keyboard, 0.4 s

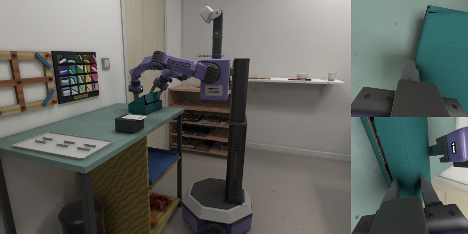R -155 264 1637, -53 81 24, -74 -58 33, 47. L -290 313 1656, -5 97 25, 91 14 -38, 0. Base. Camera 383, 0 26 97, 100 0 0

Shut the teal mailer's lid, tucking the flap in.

R> d2 f11 k3 l6 x1
